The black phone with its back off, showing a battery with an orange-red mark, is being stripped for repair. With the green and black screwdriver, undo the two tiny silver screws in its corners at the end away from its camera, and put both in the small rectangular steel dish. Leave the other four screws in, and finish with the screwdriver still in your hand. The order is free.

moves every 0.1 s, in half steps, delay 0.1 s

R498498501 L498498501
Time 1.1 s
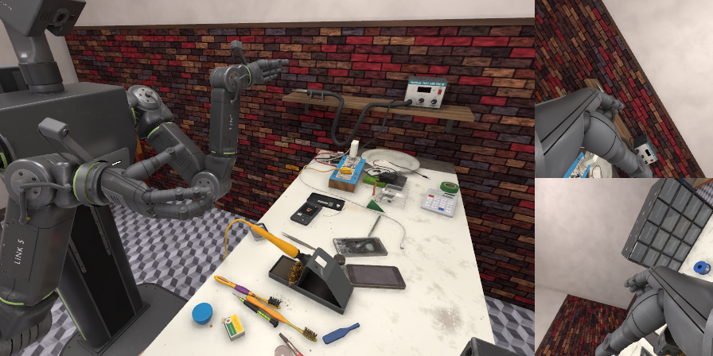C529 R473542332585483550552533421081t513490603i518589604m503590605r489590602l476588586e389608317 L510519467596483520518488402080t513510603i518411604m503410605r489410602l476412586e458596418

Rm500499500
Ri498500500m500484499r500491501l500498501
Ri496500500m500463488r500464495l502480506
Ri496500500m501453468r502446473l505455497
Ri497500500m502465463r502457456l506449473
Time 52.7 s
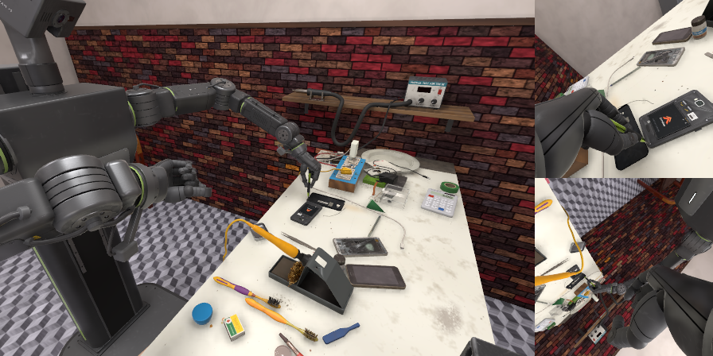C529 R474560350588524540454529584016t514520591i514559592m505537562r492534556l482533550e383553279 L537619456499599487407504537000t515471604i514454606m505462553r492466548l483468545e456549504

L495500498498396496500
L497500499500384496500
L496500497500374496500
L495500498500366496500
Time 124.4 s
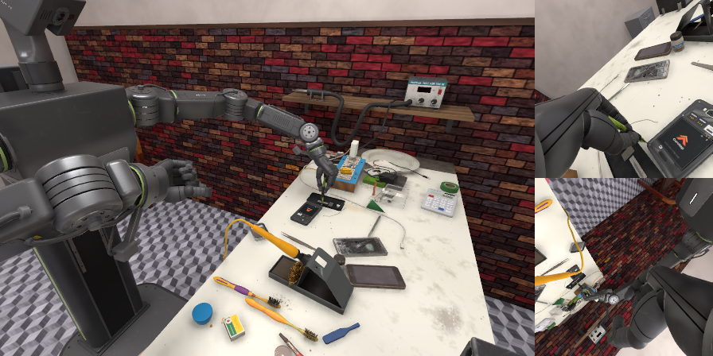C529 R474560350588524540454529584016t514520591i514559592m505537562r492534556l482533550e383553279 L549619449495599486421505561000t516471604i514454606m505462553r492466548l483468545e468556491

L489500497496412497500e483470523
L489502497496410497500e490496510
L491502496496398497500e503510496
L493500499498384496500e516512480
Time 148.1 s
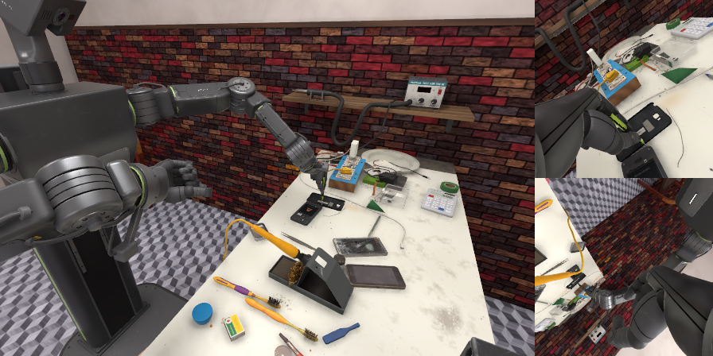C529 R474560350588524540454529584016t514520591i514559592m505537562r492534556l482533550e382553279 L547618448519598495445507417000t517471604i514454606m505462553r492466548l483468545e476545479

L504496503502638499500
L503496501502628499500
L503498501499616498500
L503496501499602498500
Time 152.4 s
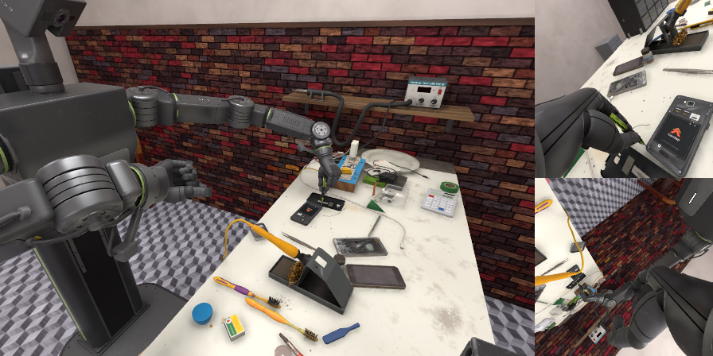C529 R474560350588524540454529584016t514520591i514559592m505537562r492534556l482533550e383553279 L549619447488598485448506585000t517471604i514455606m505462553r492466548l483468545e474559480

L492500507500402500500e452456580
L490500503498398496500e461448562
L488500499495406496500e473454542
L489500497495416496500e483468523
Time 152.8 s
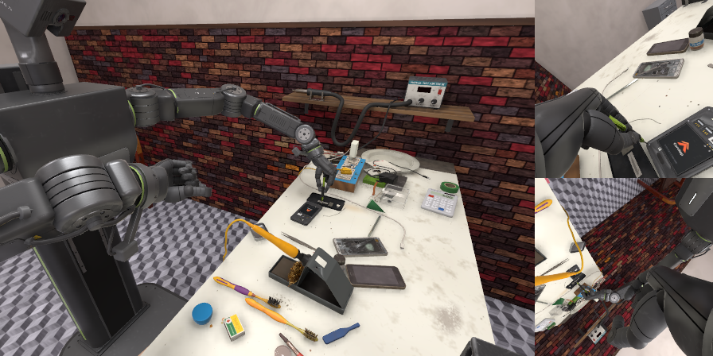C529 R474560350588524540454529584016t514520591i514559592m505537562r492534556l482533550e383553279 L549619449496598483412505548000t517471604i514455606m505462553r492466548l483468545e466553493

Re503500501 L489502497495416498500e489494513
L492502498497406499500e495512503
L493500499498394496500
L495500498500382496500
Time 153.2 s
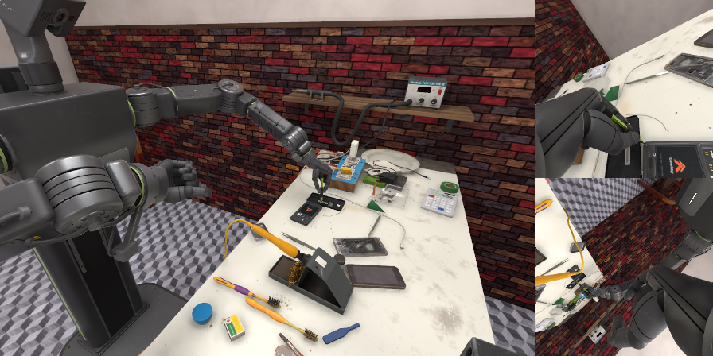C529 R474560350588524540454529584016t514520591i514559592m505537562r492534556l482533550e383553279 L547619448504598481400505501000t517471604i514455606m505462553r492466548l483468545e464550497

L496500497500376496500
L495500496500382496500e550506432
L494498497501400497500
L494496497504434498500
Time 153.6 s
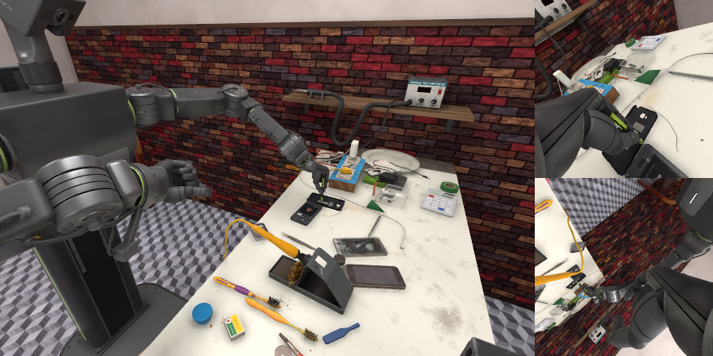C529 R474560350588524540454529584016t514520591i514559592m505537562r492534556l482533550e383553279 L547619448517598488421506439000t517471604i514455606m505462553r492466548l483468545e468552491

L497494499502470499500
L498492501502506499500
L499488503500536500500
L502490504500578500500
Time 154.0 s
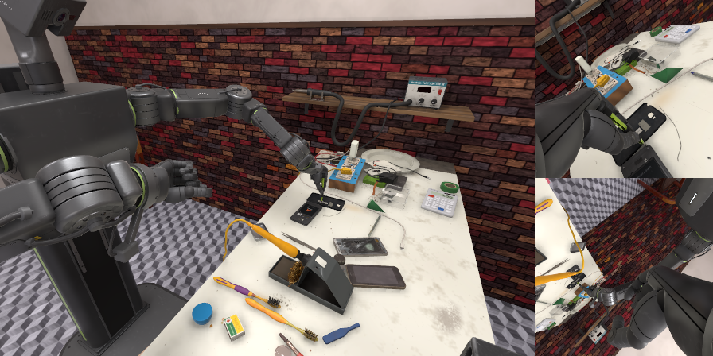C529 R474560350588524540454529584016t514520591i514559592m505537562r492534556l482533550e383553279 L547619448519598492432507427000t517471604i514454606m505462553r492466548l483468545e472552486

L504492503500610500500
L504496503502624499500
L503496501502624499500
L503496501499614498500
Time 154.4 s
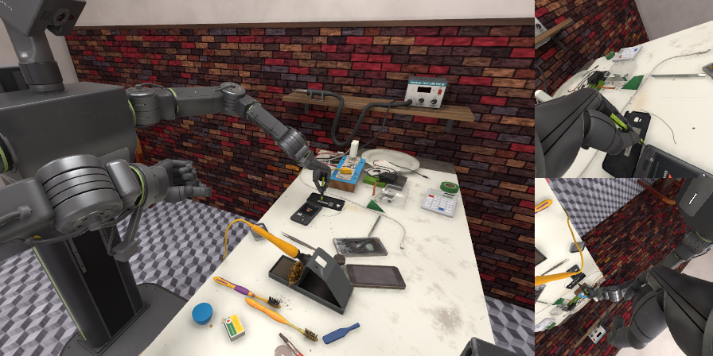C529 R474560350588524540454529584016t514520591i514559592m505537562r492534556l482533550e383553279 L547618448510598484403506476000t517471604i514454606m505462553r492466548l483468545e465551495

L505494502498602496500
L507492501498592496500
L509492500498588496500
L508494498499600498500e529544457
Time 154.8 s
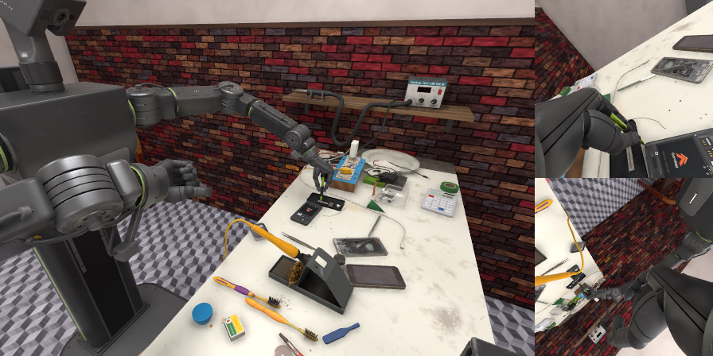C529 R474560350588524540454529584016t514520591i514559592m505537562r492534556l482533550e383553279 L548618448499598482406505533000t517471604i514454606m505462553r492466548l483468545e463551497

L506494494497610499500
L501496490496606497500
L499500489494586497500
L496502493496554497500
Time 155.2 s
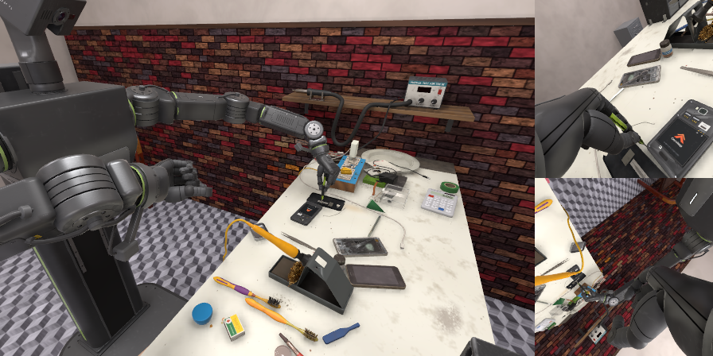C529 R474560350588524540454529584016t514520591i514559592m505537562r492534556l482533550e383552279 L549618448489598485439505579000t517471604i514454606m505462553r492466548l483468545e469558488

L495502496499528498500
L495504498
L496504500
L497504499
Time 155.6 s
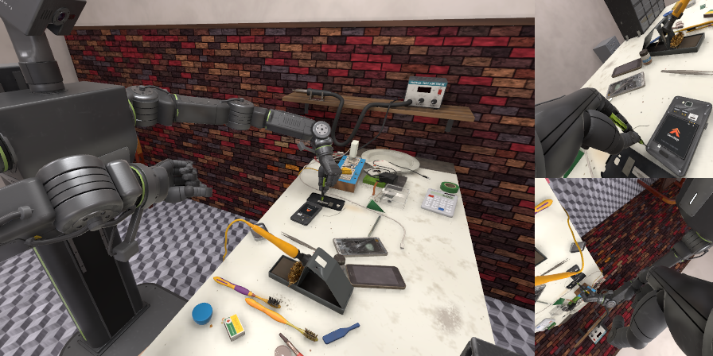C529 R474560350588524540454529584016t514520591i514559592m505537562r492534556l482533550e383552279 L549619447487598486454507588000t517471604i514454606m505462553r492466548l483468545e474561480

hold
hold
L497500499
hold
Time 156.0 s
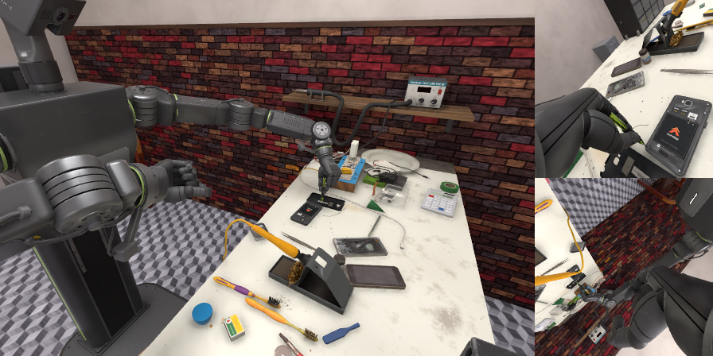C529 R474560350588524540454529584016t514520591i514559592m505537562r492534556l482533550e382553279 L549619447487598486454507588000t517471604i514455606m505462553r492466548l483468545e474561479

hold
hold
L498500501500476500500
L497500504500448500500
L494500506500418500500
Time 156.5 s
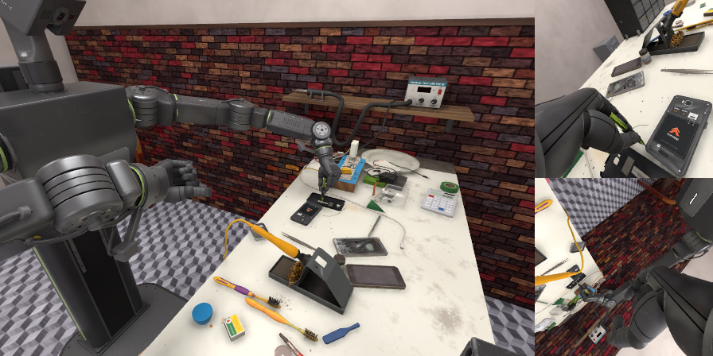C529 R474560350588524540454529584016t514520591i514559592m505537562r492534556l482533550e383553279 L549619447487598486454507588000t517471604i514455606m505462553r492466548l483468545e474561480

L492502507500400500500
L490500503497398499500e455454568
L489500501496402497500
L487502498495410496500
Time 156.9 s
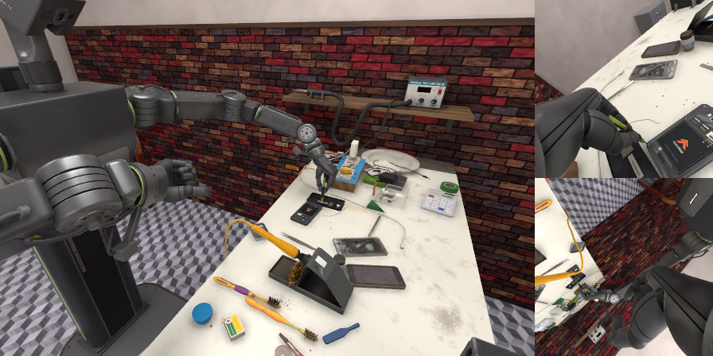C529 R474560350588524540454529584016t514520591i514559592m505537562r492534556l482533550e383553279 L549619449495598483416504554000t517471604i514455606m505462553r492466548l483468545e466556494

L489502497496406497500
L489502497496396497500
L492500498498384496500
L495500498499376494500
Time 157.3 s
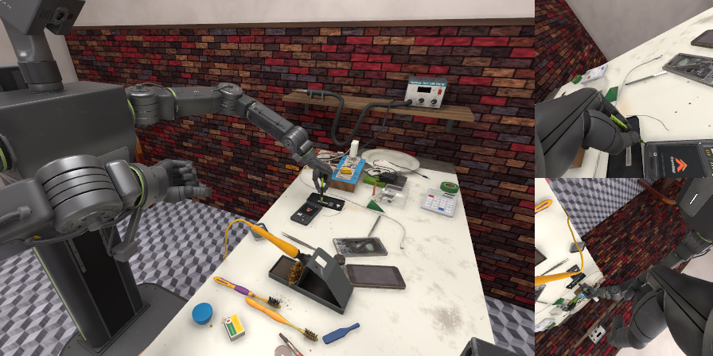C529 R474560350588524540454529584016t514520591i514559592m505537562r492534556l482533550e383553279 L547619448504598482400505504000t517471604i514455606m505462553r492466548l483468545e463552497

L495500496500378496500
L494500497500386496500
L494498497501412497500e542512439
L495496498502446499500
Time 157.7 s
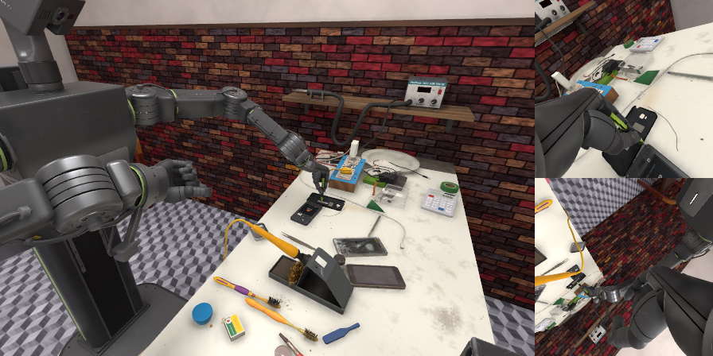C529 R474560350588524540454529584016t514520591i514559592m505537562r492534556l482533550e383552279 L547619448515598486415506447000t517471604i514455606m505462553r492466548l483468545e468555491

L497494499502484499500
L498490501502516499500
L499488503502554499500
L502490504501594502500
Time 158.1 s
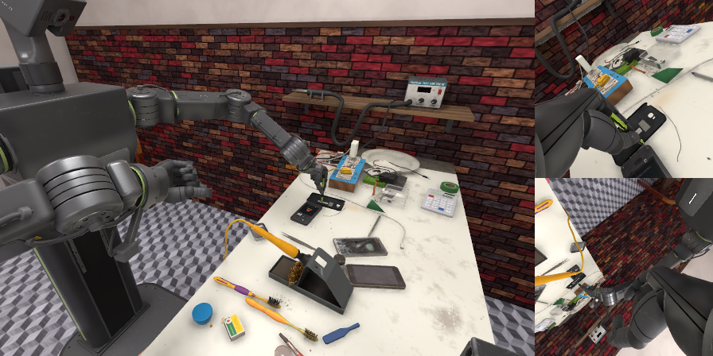C529 R474560350588524540454529584016t514520591i514559592m505537562r492534556l482533550e383553279 L547619448519598491432507427000t517471604i514455606m505462553r492466548l483468545e471555487

L504494503501620502500
L504496503500626500500
L504496503499622498500
L505496502498610496500
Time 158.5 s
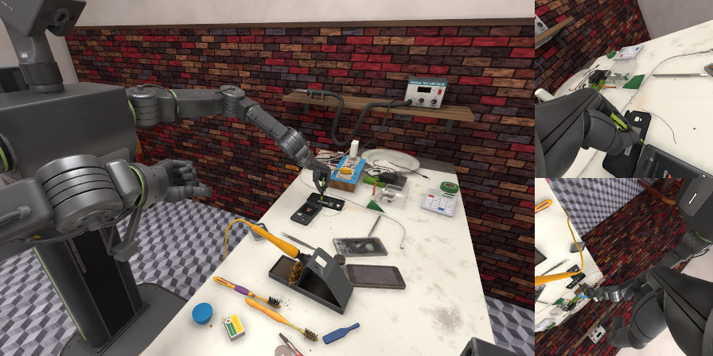C529 R474560350588524540454529584016t514520591i514559592m505537562r492534556l482533550e383553279 L547618448509598484403505475000t517471604i514455606m505462553r492466548l483468545e464553496

L507494501498600496500
L509492500498594496500
L508492498498598496500
L508494493498610496500
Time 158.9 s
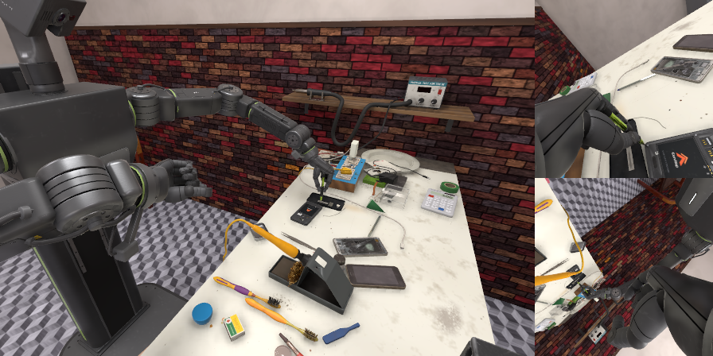C529 R474560350588524540454529584016t514520591i514559592m505537562r492534556l482533550e383553279 L548619449498598482406505533000t517471604i514455606m505462553r492466548l483468545e463553497

L504494491496610497500
L501496490496596497500
L497498490495568498500
L494502494
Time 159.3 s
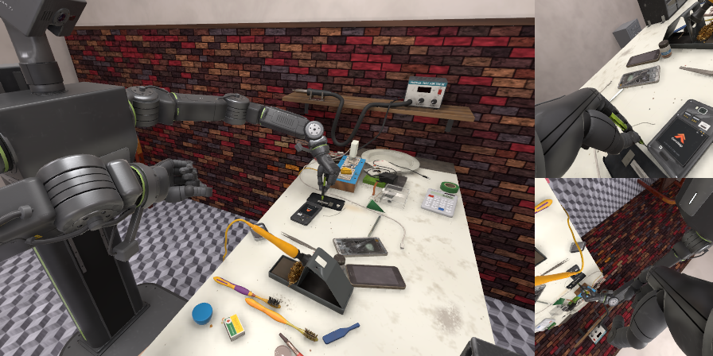C529 R474560350588524540454529584016t514520591i514559592m505537562r492534556l482533550e383553279 L549618448489598485440506580000t517471604i514455606m505462553r492466548l483468545e471560486

L494504497
L496506500502504499500
hold
L497502499
